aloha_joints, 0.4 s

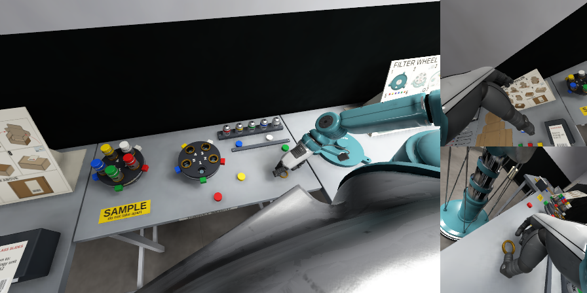R joints 81 92 -126 106 132 -38 -106, 234 -399 17, 0 0 -100, 16 99 0, 30, tips 16 16 107, 16 78 108, 7 44 74. L joints 108 58 -50 97 80 -112 33, 445 351 529, 0 0 -100, -100 0 0, 96, tips 15 12 123, 21 -106 124, 4 -106 125. Torso joints 391. Base. Head -31 54. Camera 105 -38 588, 51 -31 -81, -52 -85 0
[1.892, 1.005, -0.865, 1.685, 1.396, -1.955, 0.574, 1.00, 0.015, 0.012, 0.123, 0.021, -0.106, 0.124, 0.004, -0.106, 0.125, 1.414, 1.613, -2.208, 1.845, 2.296, -0.662, -1.855, 0.31, 0.016, 0.016, 0.107, 0.016, 0.078, 0.108, 0.007, 0.044, 0.074, 0.391, 0.000, 0.000, 0.000, -0.546, 0.939]

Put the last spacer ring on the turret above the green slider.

[1.893, 1.005, -0.864, 1.686, 1.396, -1.956, 0.574, 1.00, 0.015, 0.012, 0.123, 0.021, -0.106, 0.124, 0.004, -0.106, 0.125, 1.371, 1.546, -2.243, 1.788, 2.403, -0.602, -1.968, 0.21, 0.017, 0.022, 0.107, 0.017, 0.070, 0.108, 0.007, 0.044, 0.073, 0.391, 0.000, 0.000, 0.000, -0.543, 0.938]
